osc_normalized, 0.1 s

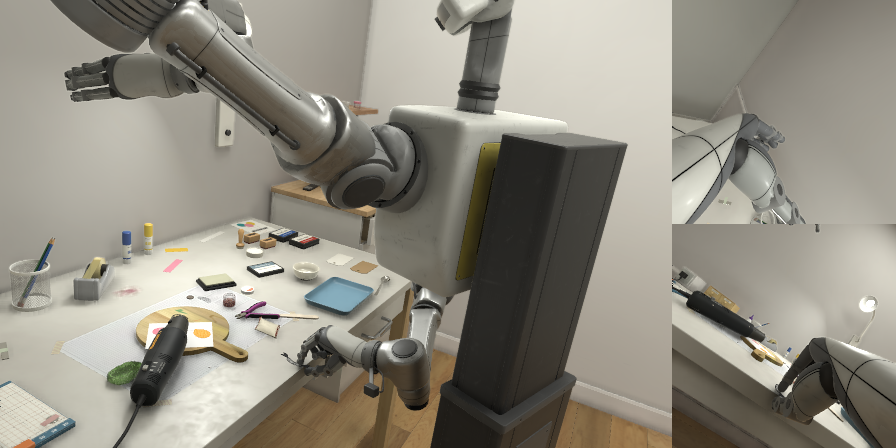R 271 120 8, 60 22 -77, 72 25 64, 1, tips 16 38 134, 17 64 135, 7 47 80, -11 43 71. L 478 445 562, 97 2 -24, 5 -99 10, 104, tips 9 10 133, 25 -112 135, 7 -113 135, -11 -113 131. Camera -460 752 634, 70 -64 -30, -64 -76 11

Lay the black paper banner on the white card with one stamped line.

[-0.004, -0.002, 0.019, 0.000, 0.000, 0.000, 1.00, -0.002, 0.006, 0.000, -0.001, -0.008, 0.000, 0.000, 0.000, 0.000, 0.000, 0.000, 0.000, 0.000, 0.000, 0.000, 0.000, 0.000, 0.000, -1.00, 0.000, 0.000, 0.000, 0.000, 0.000, 0.000, 0.000, 0.000, 0.000, 0.000, 0.000, 0.000]
